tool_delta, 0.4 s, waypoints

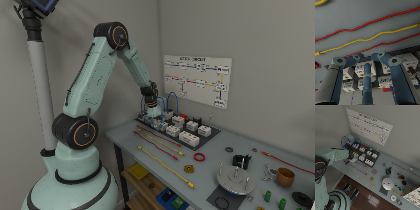R -25 506 888, 14 99 5, 7 -6 100, 20, tips 0 -18 147, 16 9 146, -15 9 146. Base. Camera 590, -2 38 93, 100 5 0

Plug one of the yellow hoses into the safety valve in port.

R408381526504516461501i500500500m500500500
